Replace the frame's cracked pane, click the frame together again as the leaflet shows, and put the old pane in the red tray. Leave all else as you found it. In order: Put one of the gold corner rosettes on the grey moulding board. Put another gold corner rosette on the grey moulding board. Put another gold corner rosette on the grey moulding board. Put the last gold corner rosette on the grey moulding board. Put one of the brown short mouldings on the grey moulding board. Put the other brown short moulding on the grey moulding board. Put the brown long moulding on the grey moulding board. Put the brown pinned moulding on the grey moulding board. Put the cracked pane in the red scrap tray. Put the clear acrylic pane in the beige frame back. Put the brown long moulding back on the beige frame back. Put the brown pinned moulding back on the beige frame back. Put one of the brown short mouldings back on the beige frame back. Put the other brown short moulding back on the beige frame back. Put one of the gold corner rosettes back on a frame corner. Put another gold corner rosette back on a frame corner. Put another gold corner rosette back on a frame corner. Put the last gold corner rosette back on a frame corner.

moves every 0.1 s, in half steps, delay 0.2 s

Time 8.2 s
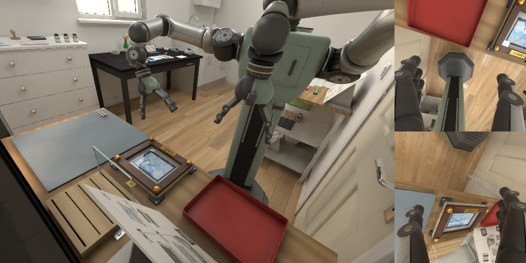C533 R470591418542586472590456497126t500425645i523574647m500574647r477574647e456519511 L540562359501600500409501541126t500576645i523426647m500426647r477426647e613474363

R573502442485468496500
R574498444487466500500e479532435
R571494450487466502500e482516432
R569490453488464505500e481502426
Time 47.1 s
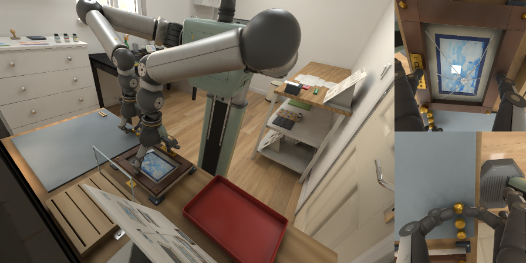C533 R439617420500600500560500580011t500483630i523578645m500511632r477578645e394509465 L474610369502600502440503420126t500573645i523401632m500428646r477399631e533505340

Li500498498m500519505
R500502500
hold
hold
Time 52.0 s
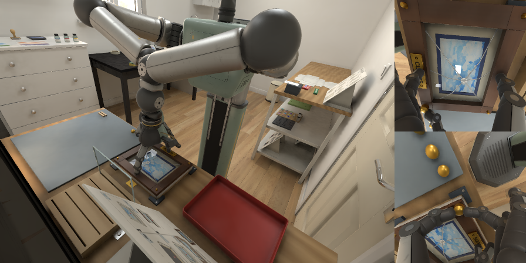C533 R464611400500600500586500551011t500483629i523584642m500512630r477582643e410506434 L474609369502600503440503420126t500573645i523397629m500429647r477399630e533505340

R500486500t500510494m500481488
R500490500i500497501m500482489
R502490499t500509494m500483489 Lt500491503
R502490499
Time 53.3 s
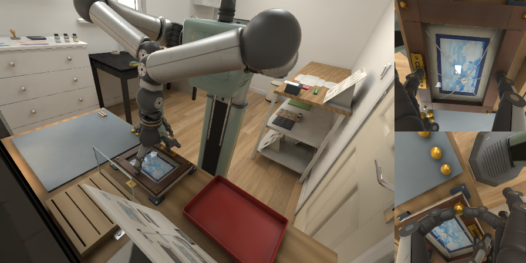C533 R464606400500600500586500551011t500483629i523578645m500512631r477578645e409503436 L474609369502600503440503420126t500573645i523397629m500429647r477398630e533505340

R431492559500476500500 L513438494t500503499m500502501
R423498567500474500500e455500596 L539442479t500506498m500484496
R423498567500472500500e458502606 L566460458498500501500m500480495
R424500562500472500500e466508608 L579474446t500504498m500483495
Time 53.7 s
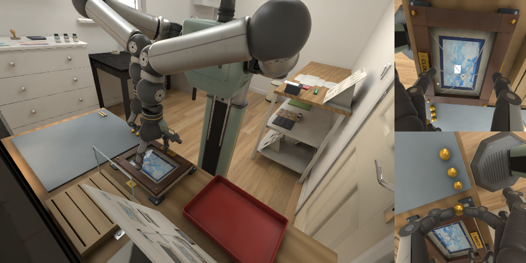C533 R454603408500600500579500561011t500483629i523578645m500512631r477578645e402501449 L475602368502600502440503420102t500568648i523397629m500448652r477398630e536499340

R428506558501474502500 L583478444498500501500
R444528545501480502500 L583478444
R463552531501486502500 L584480445
R484558516 L584480445e595494496
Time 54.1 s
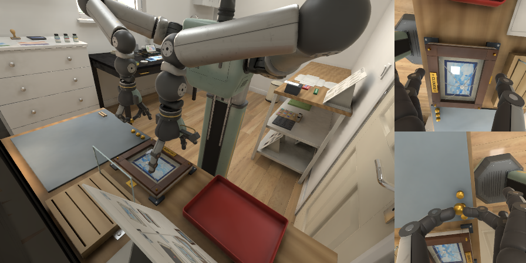C533 R437603421500600499565500576011t500483629i523578645m500512631r477578645e394502473 L490595357501600501440501420126t500574645i523397629m500429647r477398630e555495335

R496550505500498500500 L584480443498500501500t500501500e596496503
R503534500 L583480444e593502507
R503522500 L579480449e583506510
L561482462e561496513
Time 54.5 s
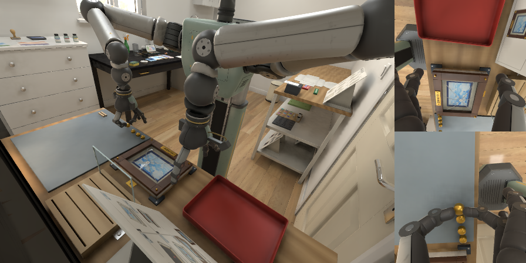C533 R431615426500600500560500580011t500483629i523578645m500512631r477578645e392509477 L508590345500600501440501420126t500574645i523397629m500428647r477398630e577494334

R501502502 L543488474e536486513
L522494487e513488508
hold
hold
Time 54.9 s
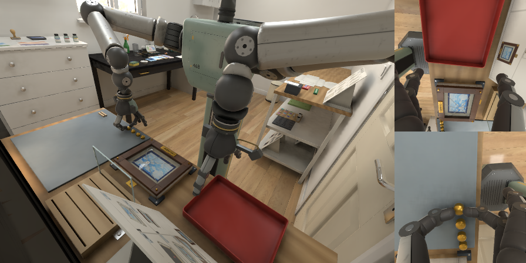C533 R432617425500600500560500580011t500483629i523578645m500512631r477578645e391511476 L522587336500600501440500420126t500575645i523397629m500428647r477398630e593493337

hold
R501500502t500507496m500489493
R501502502t500502499m500496498
Rt500499500m500500501
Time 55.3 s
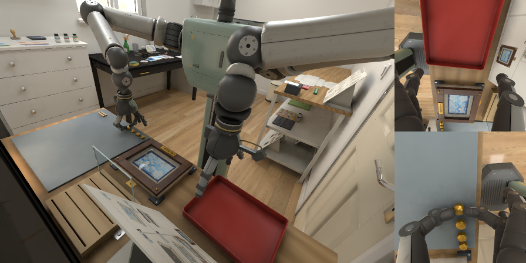C533 R431617425500600500560500580011t500483629i523578645m500512631r477578645e391511476 L522587336500600501440501420126t500575645i523397629m500428647r477398630e593493337

R501502502m500501500
R501504502t500498500
Rm500502499
R501500502t500496500i500502499m500504500r500502499
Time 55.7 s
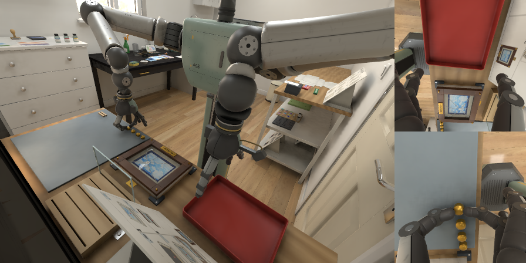C533 R432618425500600500560500580012t500482629i523578645m500512632r477578645e391511476 L522587336500600501440500420126t500575645i523397629m500428647r477398630e593493337

R501494502t500492501i500509496m500509500r500509495
R501472502t500489501i500513493m500511500r500514492
R501452502t500494500i500517490m500508499r500514492
R500446503t500499500i500516490m500504500r500513491
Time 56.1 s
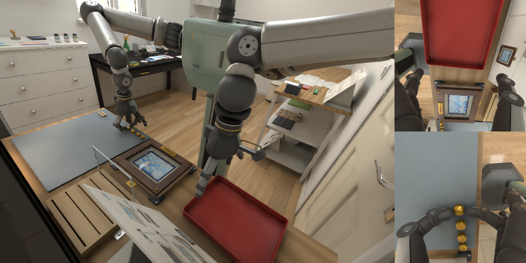C533 R432618425500600500560500580020t500479629i523580644m500516631r477580644e391511476 L522587336500600501440501420126t500575645i523397629m500428647r477398630e593493337

R501452502i500512491m500501500r500511492
R501472502t500502500i500507494r500509493e506478501
Ri500504497e504488495
R500498500i500503498r500504497
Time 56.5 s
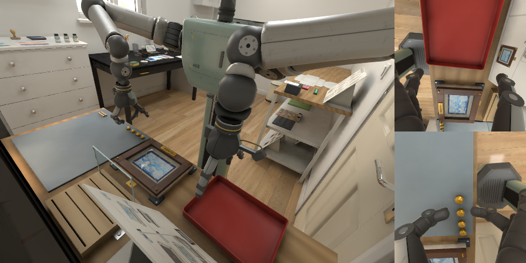C533 R432607426500600499560500580032t500474629i523598633m500524631r477596635e392506480 L522587336500600501440500420126t500575645i523397629m500428647r477398630e593493337

hold
hold
hold
hold
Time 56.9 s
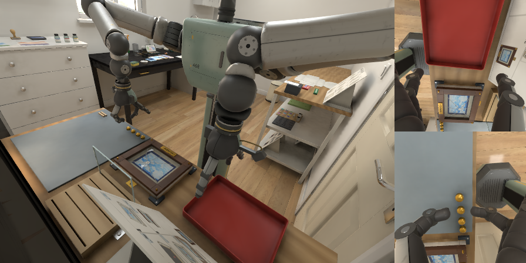C533 R431606425500600500560500580031t500475629i523603629m500524631r477603629e392504479 L522587336500600501440501420126t500575645i523397629m500428647r477398630e593493337

R502498503
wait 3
Rt500498502i500499501m500502502r500498501
Rt500488510i500492506m500512510r500492506
Rt500471517i500482512m500531517r500482512
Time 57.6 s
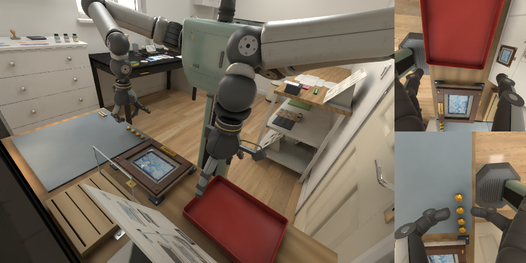C533 R432606426500600500560500580031t500475629i523603629m500524631r477603629e392504480 L522587336500600501440501420126t500575645i523397629m500428647r477398630e593493337

Rt500459515i500476515m500539514r500477514
Rt500460507i500479512m500534507r500479512
Ri500486507r500486507
Rt500485498m500510499
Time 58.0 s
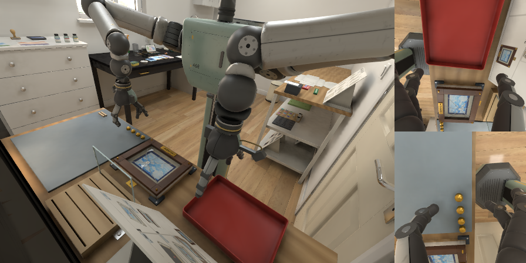C533 R432606426500600500560500580105t500439647i523581643m500562648r477581643e392504480 L522587336500600501440501420126t500575645i523397629m500428647r477398630e593493337

Rm500506499
hold
Li500501501r500500499
Li500508506m500499500r500506505
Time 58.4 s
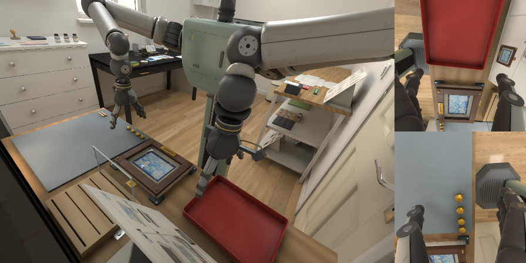C533 R432606426500600500560500580126t500425645i523574646m500572647r477574646e392504480 L522587336500600501440501420126t500575645i523397629m500428647r477398630e593493337

Lt500501500i500518513r500515511
Li500524515m500499500r500521513
Li500522512r500516509
Lr500508504
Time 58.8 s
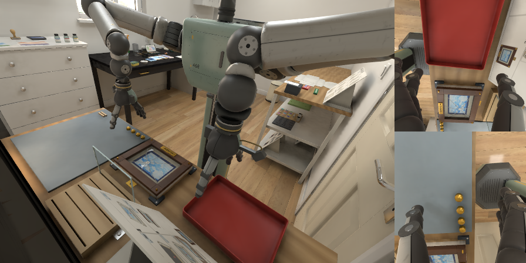C533 R432606426500600500560500580126t500424645i523574647m500574647r477574646e392504480 L522587336500600501440501420126t500575645i523408637m500427647r477410639e593493337

hold
hold
Lr500496497
R503494498500504500500t500504500i500496500m500497500r500496500 Lr500495497
R504484492500510500500t500507500i500493500m500493500r500492500 Lr500495497
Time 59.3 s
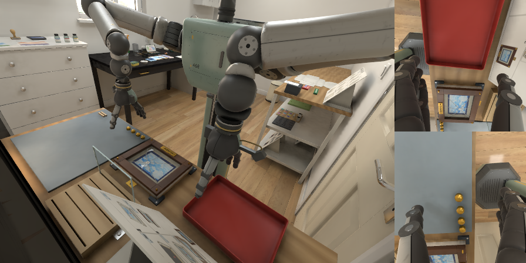C533 R432606426500600500560500580126t500424645i523574647m500574647r477574646e392504480 L522587336500600501440501420126t500576645i523426646m500426647r477427649e593493337

R510480483500520500500t500510500i500490500m500490500r500490500 Lr500495497
R514488475500528500500t500511500i500490500m500489500r500490500 Lr500495497
R518496470500534500500t500509500i500489500m500489500r500490500 Lr500495497
R520500469500534500500t500508500i500489500m500489500r500489500 Lr500495497
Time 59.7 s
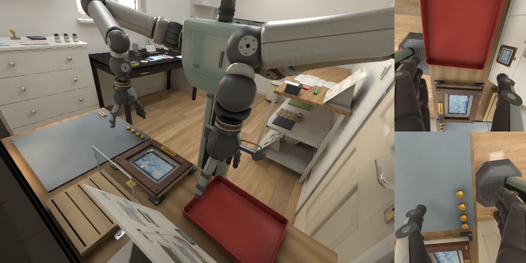C533 R433604424500600500566500575119t500430646i523567647m500567647r477567647e393503478 L522587336500600501440501420126t500576645i523426646m500426647r477427649e593493337

R518500467500536500500t500506499i500489500m500489500r500488500 Lr500495497
R518500470500536500500t500506499i500489500m500489500r500488500 Lr500495497
R518498470498534501500t500506499i500489500m500489500r500488500 Lr500495497
R516498471498534501500t500508500i500489500m500489500r500489500 Lr500495497
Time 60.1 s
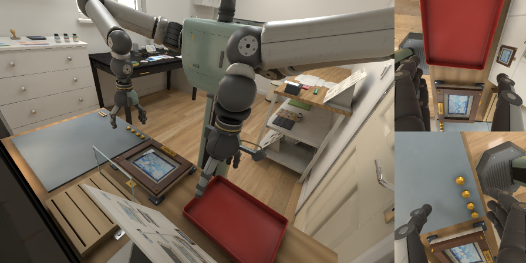C533 R436603416501600500583499555096t500440646i523554647m500554647r477554647e394502469 L522587335500600501440501420126t500576645i523426646m500426647r477428649e593493337

R517498468500534500500t500509500i500489500m500489500r500488500e514496461 Lr500495497
R517498468500534500500t500510500i500488500m500489500r500488500e515498460 Lr500495497
R517498468498534501500t500510500i500489500m500489500r500490500e513500464 Lr500495497
R518500470498536501500t500510500i500495500m500495500r500495500e513502464 Lr500495497
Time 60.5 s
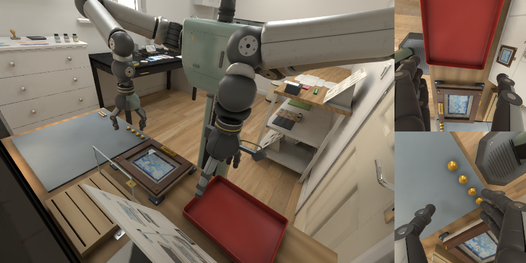C533 R440603408500600500596500529074t500449645i523540647m500540647r477539647e398502458 L522587336500600501440500420126t500576645i523426646m500426647r477428649e593493337

R518500470500536500500t500510500i500496500m500495500r500497500 Lr500495497
R518498470500534500500t500510500r500498500 Lr500495497
R517498468497534500500t500503500i500499500m500499500r500499500 Lr500495497
R515498470497534500500t500506499i500495499m500495499r500495499 Lr500495497
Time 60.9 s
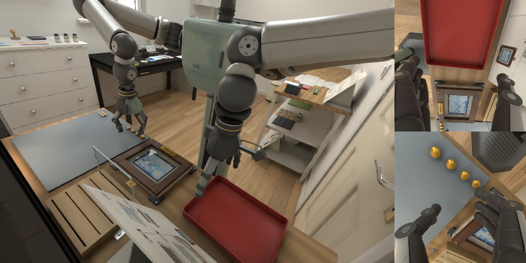C533 R444603402500600500600500505057t500458645i523533647m500533647r477532647e400502452 L522587336500600501440500420126t500576645i523426646m500426647r477428649e593493337

R516500471500534500500t500501500i500499500m500500499r500499500 Lr500495497
R516500471500536500500t500505500 Lr500495497
R518498470500536500500t500506499i500498500m500498500r500498500e518494470 Lr500495497
R517498468498536501500t500514497i500493499m500493499r500494499e526482467 Lr500495497
